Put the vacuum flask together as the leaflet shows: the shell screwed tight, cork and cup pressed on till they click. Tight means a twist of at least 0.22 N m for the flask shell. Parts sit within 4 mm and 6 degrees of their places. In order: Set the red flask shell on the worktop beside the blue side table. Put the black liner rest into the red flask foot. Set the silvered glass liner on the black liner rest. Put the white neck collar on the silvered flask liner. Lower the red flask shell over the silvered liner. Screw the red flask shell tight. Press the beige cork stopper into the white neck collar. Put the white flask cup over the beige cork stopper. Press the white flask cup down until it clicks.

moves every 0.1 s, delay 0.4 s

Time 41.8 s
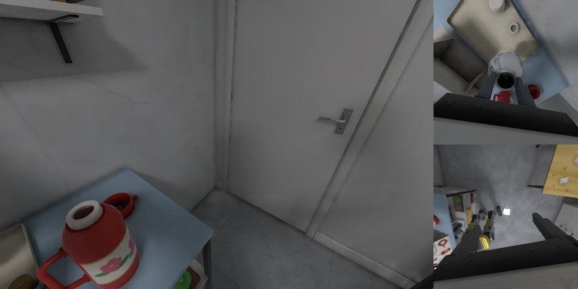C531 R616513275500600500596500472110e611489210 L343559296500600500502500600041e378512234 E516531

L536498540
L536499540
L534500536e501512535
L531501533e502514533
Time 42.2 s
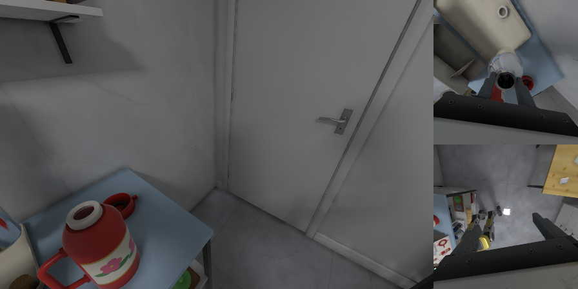C531 R616513275500600500596500472110e611490210 L358558314500600500502500600041e377513245 E516531

L528501529e503515531
L525501525e505506524
L522502522e509487517
L522501521e513472515
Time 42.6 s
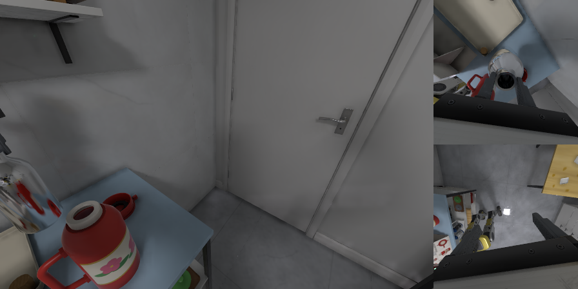C531 R616513275500600500596500472110e611489210 L373558331499600500502500600041e376518260 E516531

L528504526e520465521
L535508532
L536516533
L532520528
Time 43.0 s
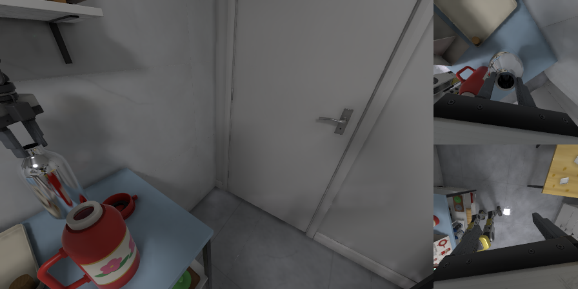C531 R616513275500600500596500472110e611490210 L384560341500600500502500600041e379519271 E516531

L521520518
L511516509
L504509503
hold
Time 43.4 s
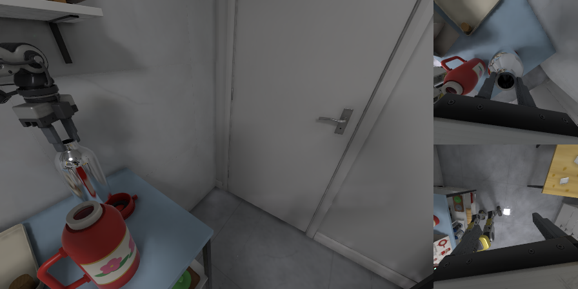C531 R616513275500600500596500472110e611489210 L397564354500600500502500600041e388508282 E516531

L500499500
hold
hold
L499503500
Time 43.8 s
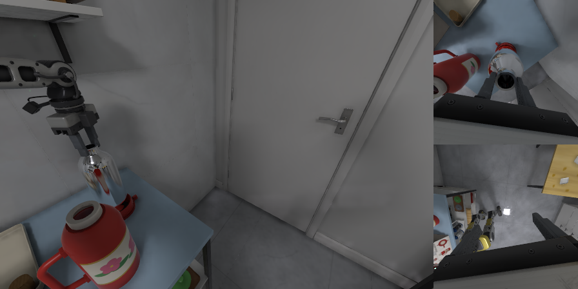C531 R616513275500600500596500472110e611489210 L403572359500600500502500600041e392507288 E516531

L499508500
L499513499
L499514499
L500513500
L501511500
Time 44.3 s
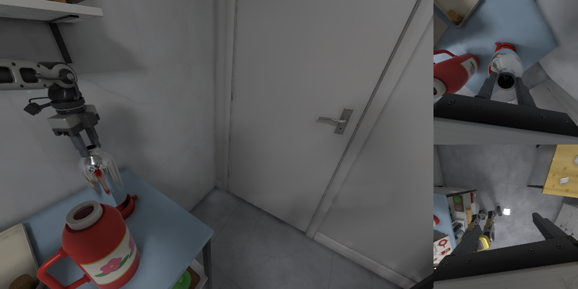C531 R616513275500600500596500472110e611489210 L403573359500600500502500600041e392507288 E516531

L501510500
L500508500
L500505500
hold
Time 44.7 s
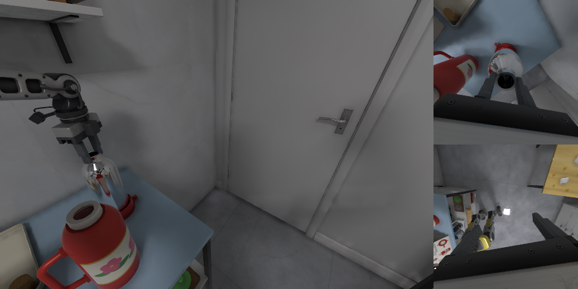C531 R616513275500600500596500472110e611489210 L403579359500600500502500600041e391509289 E516531

hold
L500501500500500500519
hold
hold
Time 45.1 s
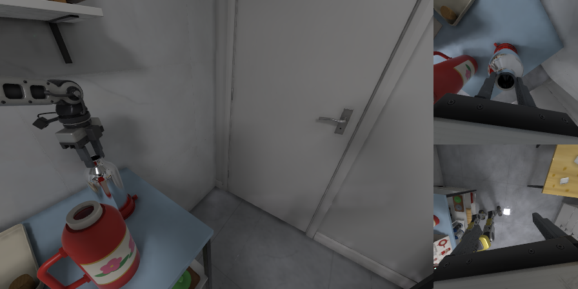C531 R616513275500600500596500472110e611490210 L403582359500600500502500600041e391510290 E516531

hold
hold
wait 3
L500496500
L500489500
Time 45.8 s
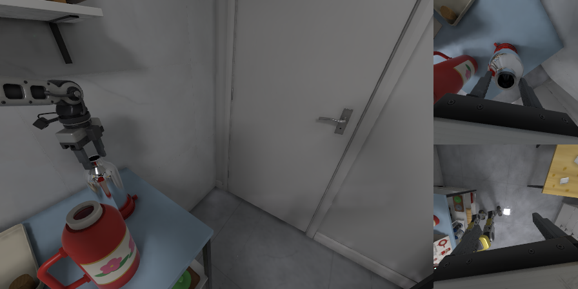C531 R616513275500600500596500472110e611490210 L403582359500600500502500600060e391510290 E516531

L495484498
L481483493500500502500
L465488487500500504500
L450496480500500506500e479514475
L443504476500501508504
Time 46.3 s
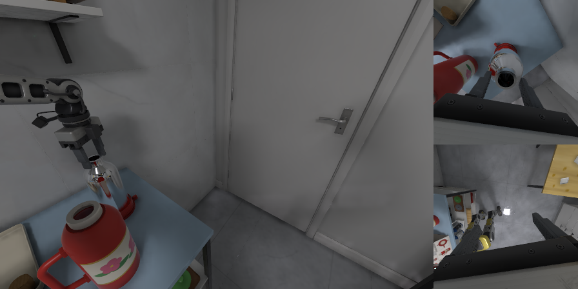C531 R616513275500600500596500472110e611490210 L403580359500600500502500600060e391510289 E516531

L446509475500501508500
L452510475500501508500
L455511476500500507500e489508476
L456512475500500507500e495492479
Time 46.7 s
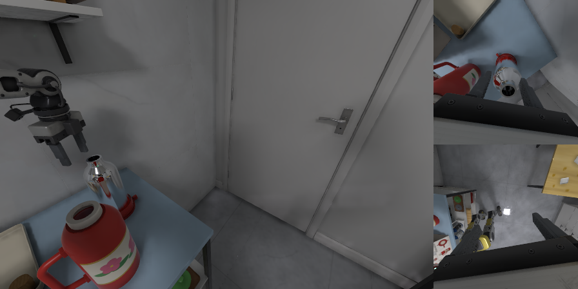C531 R616513275500600500596500472110e611490210 L389575354495600501502499600060e386512282 E516531

L454513473500500508500
L450516469500501509500
L447519465500501509500
L446521463500500509500
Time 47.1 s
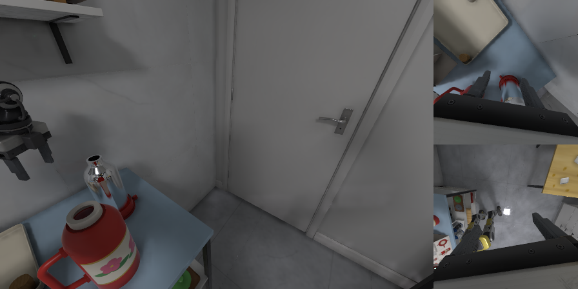C531 R616513275500600500596500472110e611490210 L368579344485599502503499600064e379519271 E516531

L447523462500500509500
L449525462500501509500
L451526461500501509500
L452528460500500509500
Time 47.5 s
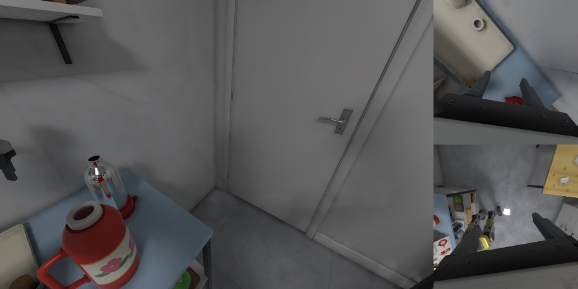C531 R616513275500600500596500472110e611490210 L347586331473596502505499600064e378513263 E516531

L455529461500500509500
L462529465500500508500
L470527471500500507500
L481523480
